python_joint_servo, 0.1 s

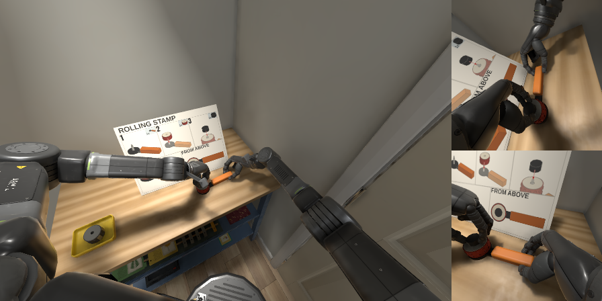R joints 52 -4 -52 33 85 -50 -22, 535 110 19, -37 43 -83, 76 65 0, 23, tips 15 28 124, 23 65 125, 6 66 125, -11 43 56, -22 42 50. L joints 71 55 -104 110 31 -46 66, 445 208 53, -1 0 -100, -96 27 1, 21, tips 16 -29 124, 24 -66 125, 6 -65 124, -9 -40 58, -21 -40 53. Torso joints 386. Base. Camera 71 20 660, 68 15 -71, 22 -98 0
right.servo_j([0.915, -0.066, -0.915, 0.573, 1.486, -0.866, -0.385])
right.gripper.move(0.023)
right.move_thumb(0.015, 0.028, 0.124)
right.move_index(0.023, 0.065, 0.125)
right.move_middle(0.006, 0.066, 0.125)
right.move_ring(-0.011, 0.043, 0.056)
right.move_little(-0.022, 0.042, 0.050)
left.servo_j([1.234, 0.960, -1.812, 1.927, 0.545, -0.800, 1.160])
left.gripper.move(0.021)
left.move_thumb(0.016, -0.029, 0.124)
left.move_index(0.024, -0.066, 0.125)
left.move_middle(0.006, -0.065, 0.124)
left.move_ring(-0.009, -0.040, 0.058)
left.move_little(-0.021, -0.040, 0.053)
torso.move(0.386)
base.move(0.000, 0.000, 0.000)

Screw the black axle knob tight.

right.servo_j([0.915, -0.067, -0.915, 0.569, 1.486, -0.868, -0.386])
right.gripper.move(0.007)
right.move_thumb(0.016, 0.050, 0.117)
right.move_index(0.022, 0.054, 0.122)
right.move_middle(0.006, 0.056, 0.122)
right.move_ring(-0.010, 0.043, 0.056)
left.servo_j([1.360, 0.976, -1.954, 1.855, 0.795, -0.523, 0.745])
left.gripper.move(0.007)
left.move_thumb(0.016, -0.041, 0.121)
left.move_index(0.023, -0.059, 0.123)
left.move_middle(0.006, -0.059, 0.122)
left.move_ring(-0.010, -0.041, 0.056)
left.move_little(-0.021, -0.041, 0.052)
